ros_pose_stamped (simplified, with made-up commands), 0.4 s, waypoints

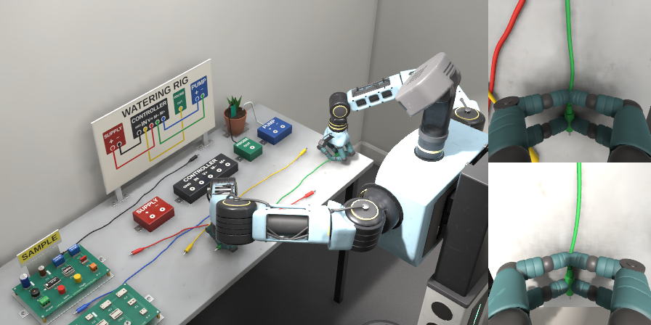R 495 -285 -5, 0 0 -100, 100 -1 0, 0, tips 19 -5 109, 19 6 109, -19 9 107, -19 -9 107. L 495 246 -5, 1 0 -100, -100 7 -1, 0, tips 19 5 109, 19 -6 109, -19 -9 107, -19 9 107. Base. Camera -410 1107 1340, 53 -56 -64, -73 -68 -2
right_pose: {position: {x: 0.4950, y: -0.2850, z: -0.0052}, orientation: {x: -0.709, y: -0.705, z: 0.001, w: 0.001}}
right_gripper: {position: 0.0000}
right_thumb: {thumb_x: 0.0186, thumb_y: -0.0047, thumb_z: 0.1087}
right_index: {index_x: 0.0186, index_y: 0.0056, index_z: 0.1086}
right_middle: {middle_x: -0.0186, middle_y: 0.0089, middle_z: 0.1068}
right_ring: {ring_x: -0.0186, ring_y: -0.0090, ring_z: 0.1068}
left_pose: {position: {x: 0.4951, y: 0.2461, z: -0.0053}, orientation: {x: -0.682, y: 0.732, z: -0.002, w: 0.003}}
left_gripper: {position: 0.0000}
left_thumb: {thumb_x: 0.0186, thumb_y: 0.0048, thumb_z: 0.1088}
left_index: {index_x: 0.0186, index_y: -0.0059, index_z: 0.1089}
left_middle: {middle_x: -0.0186, middle_y: -0.0090, middle_z: 0.1072}
left_ring: {ring_x: -0.0186, ring_y: 0.0090, ring_z: 0.1072}
base: {forward: 0.0000, left: 0.0000, turn_left: 0.000}

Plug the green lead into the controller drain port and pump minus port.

right_pose: {position: {x: 0.5093, y: -0.2899, z: 0.0782}, orientation: {x: -0.775, y: -0.620, z: -0.096, w: 0.074}}
right_thumb: {thumb_x: 0.0186, thumb_y: 0.0119, thumb_z: 0.0904}
right_index: {index_x: 0.0186, index_y: -0.0179, index_z: 0.0795}
right_middle: {middle_x: -0.0186, middle_y: -0.0131, middle_z: 0.0827}
right_ring: {ring_x: -0.0186, ring_y: 0.0130, ring_z: 0.0818}
left_pose: {position: {x: 0.5084, y: 0.2160, z: 0.0764}, orientation: {x: -0.728, y: 0.679, z: -0.074, w: -0.063}}
left_thumb: {thumb_x: 0.0186, thumb_y: -0.0122, thumb_z: 0.0908}
left_index: {index_x: 0.0186, index_y: 0.0181, index_z: 0.0799}
left_middle: {middle_x: -0.0186, middle_y: 0.0130, middle_z: 0.0832}
left_ring: {ring_x: -0.0186, ring_y: -0.0132, ring_z: 0.0823}
base: {forward: 0.0002, left: 0.0003, turn_left: 0.000}
